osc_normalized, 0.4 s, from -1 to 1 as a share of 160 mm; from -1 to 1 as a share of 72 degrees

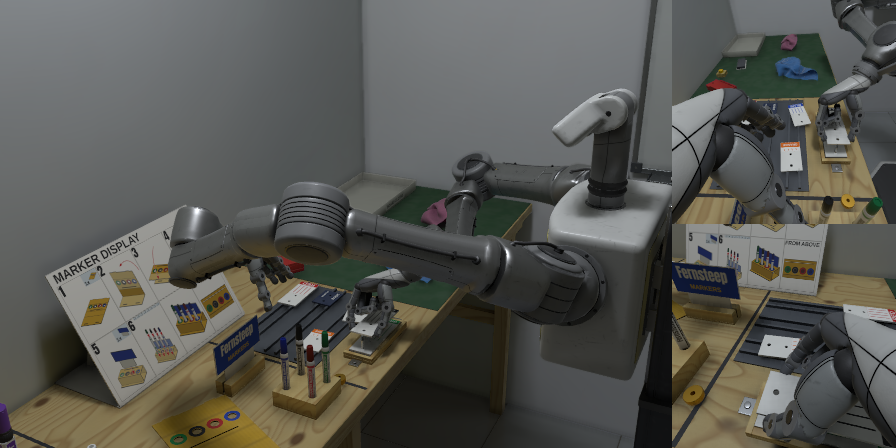R 518 57 62, 1 54 -84, 100 -5 -2, 31, tips 13 16 134, 16 78 135, 7 49 68, -11 47 60. L 622 221 209, -47 -17 -87, -35 94 0, 104, tips 9 10 133, 25 -112 135, 7 -113 135, -11 -113 131. Base. Camera -184 1319 916, 48 -79 -39, -86 -51 -3

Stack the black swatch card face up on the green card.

[-0.002, 0.041, -0.022, -0.003, -0.003, 0.000, 0.69, 0.000, 0.000, 0.000, 0.000, 0.000, 0.000, 0.000, 0.000, 0.000, 0.000, 0.000, 0.000, 0.000, 0.000, 0.000, 0.000, 0.000, 0.000, -1.00, 0.000, 0.000, 0.000, 0.000, 0.000, 0.000, 0.000, 0.000, 0.000, 0.000, 0.000, 0.000, 0.000, 0.000, 0.000]
